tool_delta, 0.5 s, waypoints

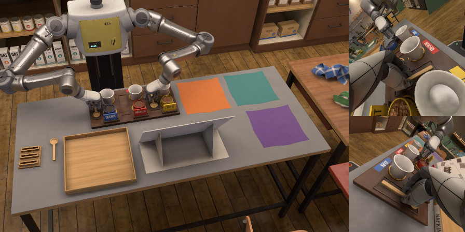R -375 1373 1293, 2 100 0, 96 -2 26, 7, tips 16 35 135, 26 58 135, 8 58 136, -11 47 60. L -75 1373 1371, 0 100 1, 96 -1 29, 7, tips 16 -37 135, 26 -60 135, 7 -62 135, -11 -47 60. Base. Camera 2231, 3 74 67, 100 -3 0

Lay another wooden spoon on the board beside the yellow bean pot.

R500500499500501501504t500498499i500503500m499502500r500499500 L500500499500501499505t500503500i500498500m499497500r500500500 B500500500
